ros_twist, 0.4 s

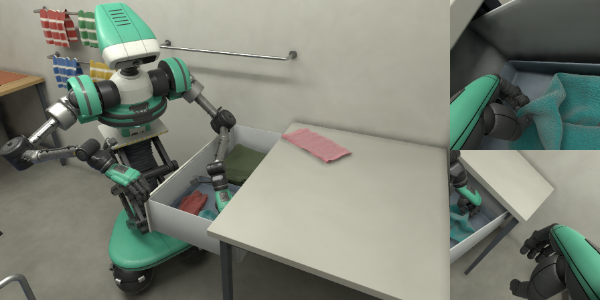R 525 -195 281, 13 11 -99, 75 64 17, 43, tips 15 18 125, 21 76 126, 4 75 125, -13 76 122, -27 78 109. L 583 102 43, -1 1 -100, -96 27 1, 3, tips 14 -43 122, 22 -60 126, 3 -62 127, -12 -52 122, -28 -53 109. Base. Camera 1454 -457 976, -72 48 -50, 57 82 -4

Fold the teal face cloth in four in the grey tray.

right_twist: {linear: {x: 0.000, y: 0.000, z: 0.000}, angular: {x: 0.00, y: 0.00, z: 0.00}}
right_gripper: {position: 0.043}
right_thumb: {thumb_x: 0.000, thumb_y: 0.000, thumb_z: 0.000}
right_index: {index_x: 0.000, index_y: 0.000, index_z: 0.000}
right_middle: {middle_x: 0.000, middle_y: 0.000, middle_z: 0.000}
right_ring: {ring_x: 0.000, ring_y: 0.000, ring_z: 0.000}
right_little: {little_x: 0.000, little_y: 0.000, little_z: 0.000}
left_twist: {linear: {x: 0.003, y: 0.002, z: 0.003}, angular: {x: 0.06, y: -0.01, z: 0.21}}
left_gripper: {position: 0.000}
left_thumb: {thumb_x: 0.000, thumb_y: 0.000, thumb_z: 0.000}
left_index: {index_x: 0.000, index_y: 0.000, index_z: 0.000}
left_middle: {middle_x: 0.000, middle_y: 0.000, middle_z: 0.000}
left_ring: {ring_x: 0.000, ring_y: 0.000, ring_z: 0.000}
left_little: {little_x: 0.000, little_y: 0.000, little_z: 0.000}
cmd_vel: {linear: {x: 0.000, y: 0.000}, angular: {z: 0.000}}
